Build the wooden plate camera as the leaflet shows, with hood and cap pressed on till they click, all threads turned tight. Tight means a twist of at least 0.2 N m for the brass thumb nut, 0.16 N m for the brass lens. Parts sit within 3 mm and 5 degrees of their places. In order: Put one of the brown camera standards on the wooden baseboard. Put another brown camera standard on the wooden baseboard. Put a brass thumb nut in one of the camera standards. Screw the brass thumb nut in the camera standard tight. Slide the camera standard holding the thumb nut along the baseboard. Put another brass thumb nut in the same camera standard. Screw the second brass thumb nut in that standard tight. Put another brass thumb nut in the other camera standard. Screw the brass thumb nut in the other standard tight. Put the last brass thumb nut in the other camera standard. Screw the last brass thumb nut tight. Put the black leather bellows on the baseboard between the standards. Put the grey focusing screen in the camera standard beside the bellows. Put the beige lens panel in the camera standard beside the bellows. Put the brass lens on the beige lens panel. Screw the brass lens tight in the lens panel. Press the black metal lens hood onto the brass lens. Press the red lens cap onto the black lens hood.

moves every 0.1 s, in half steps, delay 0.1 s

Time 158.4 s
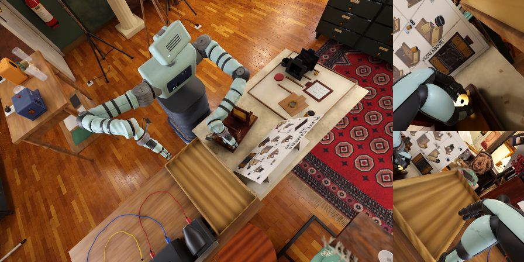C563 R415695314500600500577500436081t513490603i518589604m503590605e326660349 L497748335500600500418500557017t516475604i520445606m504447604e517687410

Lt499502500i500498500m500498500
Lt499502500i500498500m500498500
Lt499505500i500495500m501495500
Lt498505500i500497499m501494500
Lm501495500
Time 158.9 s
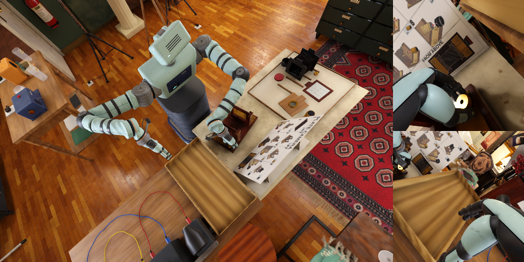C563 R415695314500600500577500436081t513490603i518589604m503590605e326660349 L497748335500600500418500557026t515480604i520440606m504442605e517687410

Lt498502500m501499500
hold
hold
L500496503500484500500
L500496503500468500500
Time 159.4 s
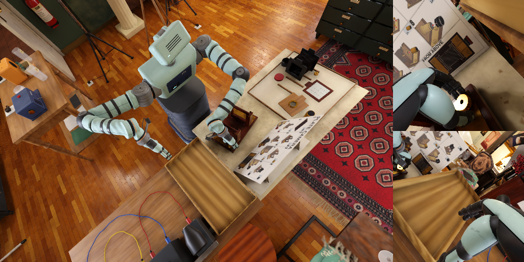C563 R415695314500600500577500436081t513490603i518589604m503590605e326660349 L497748335500600500417500555030t513482604i520440605m506439605e517687410

L500496503500462500500
L500496503500462500500
L498496503500462500500
L498496503500462500500
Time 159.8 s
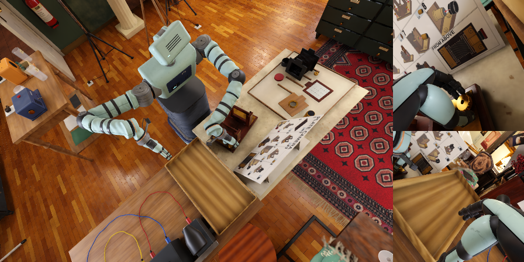C563 R415695314500600500577500436081t513490603i518589604m503590605e326660349 L497748335499600500404499530030t513482604i520439605m506439605e512687406

L500496503498466499500
L500496503500470497500
L500496503501482498500
hold
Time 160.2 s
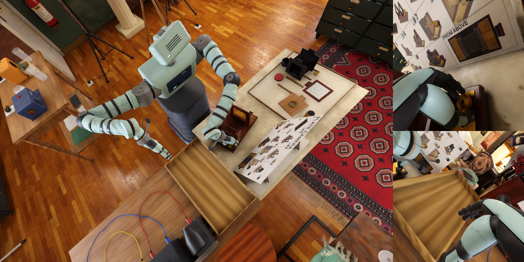C563 R415695314500600500577500436081t513490603i518589604m503590605e326660349 L497748334500600500400500506030t513482604i520439605m506439605e505686402

hold
Lt499498500i500502500m500502500
Lt499492500i500507500m500507500
Lt500496500i500501500m500501500
Lt502483496i499507499m499507498
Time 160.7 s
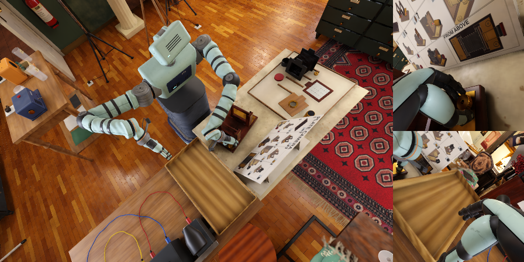C563 R415695314500600500577500436081t513490603i518589604m503590605e326660349 L497748335500600500400500505023t512478604i520443605m506443605e504686402

Lt500501500i500503500m500503500
Li500499501m500501501
Lt501486496i499506498m500505498
Lt503470487i498514495m499512494
hold
Lt503472488i498514495m500512495
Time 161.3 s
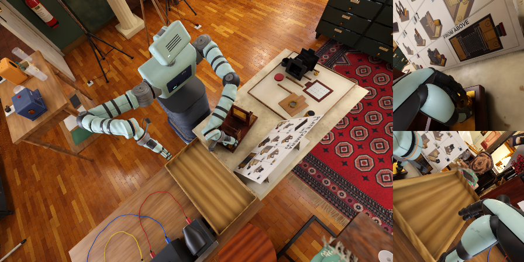C563 R415695314500600500577500436081t513490603i518589604m503590605e326660349 L497748334500600500400500505017t513475604i520445605m505445604e504686402

Lt503471487i498515495m500513495
Lt503469485i498517494m500514494
hold
Lt503467484
Lt504465481i497518493m500515493
hold
Lt504466482i497517493m499515493
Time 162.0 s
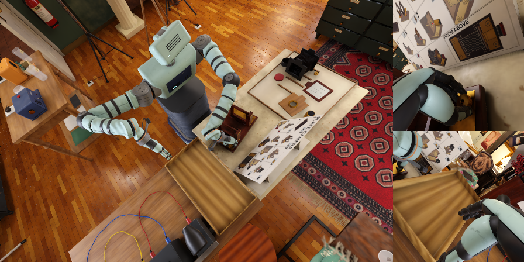C563 R415695314500600500577500436081t513490603i518589604m503590605e326660349 L497748335500600500400500505016t513474604i521446605m505446604e504686402

L500496503t503467483i497516494
Lt503468484m499514493
L500496503499506502500t502469485i496515494m500513494
L500496503499514502500t502470486i496515495
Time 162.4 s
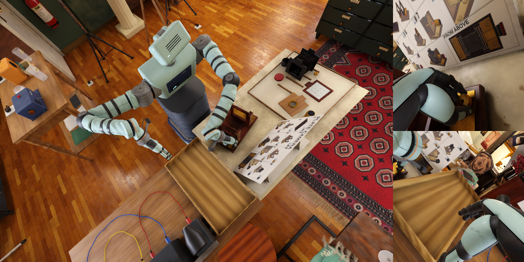C563 R415695314500600500577500436081t513490603i518589604m503590605e326660349 L497748335500600500400500505016t514474604i521445605m505446604e504686402

L500496503500522500500t502471486m499512494
L500496503500526500500i498515495
L500496503500528500500
L500496503500528500500i499516494
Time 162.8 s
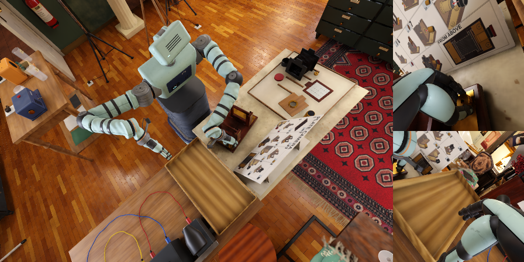C563 R415695314500600500577500436081t513490603i518589604m503590605e326660349 L497748335500600500402500521016t516474604i519444605m505446604e508686404

L502496501500528500500t499469485i498517494m500512494
L500496500500528500500
L499496502498528499500
L499496502499528502500t497469485
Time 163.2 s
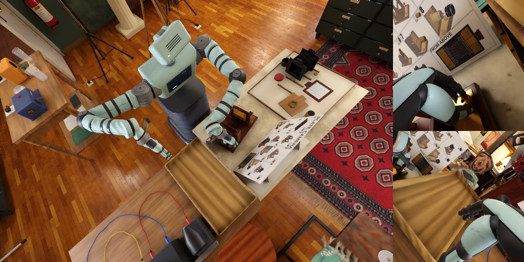C563 R415695314500600500577500436081t513490603i518589604m503590605e326660349 L497748335500600500409500541016t516474604i519444605m504447604e513687407

L500496500499526502500
L498496499500522500500
L497496500500514500500
hold
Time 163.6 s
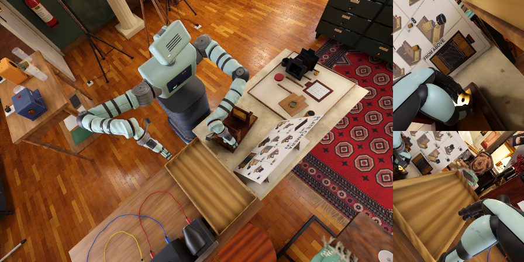C563 R415695314500600500577500436081t513490603i518589604m503590605e326660349 L497748335500600500417500556016t516474604i518443605m504448603e517688410

Lt497470485i499519493m500510495
hold
L500496503500500500500
hold
Lt496470485
hold
L500496503500500500500
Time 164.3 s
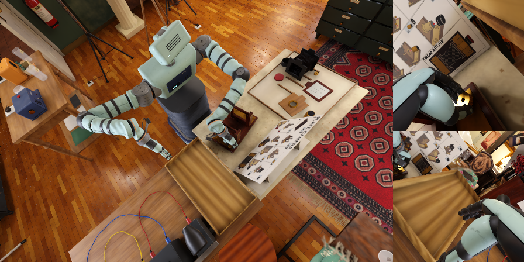C563 R415695314500600500577500436081t513490603i518589604m503590605e326660349 L497748335500600500417500556015t515474604i518443605m504449603e517688411

hold
Lt504471487i499521493m500509497
Lt510483492i499514495m500509497
Lt508488494
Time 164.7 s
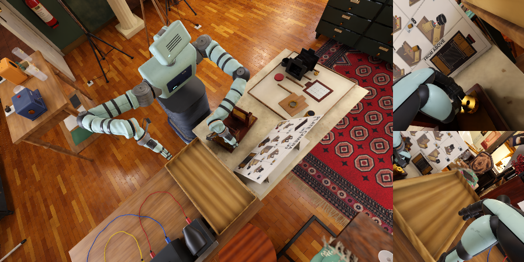C563 R415695314500600500577500436081t513490603i518589604m503590605e326660349 L498748335500600500417500556000t508456597i518455602m505451602e518688411

Lt507488493i498509497m499514494
Lt507487492m499514493
Li499510496m500514493
hold
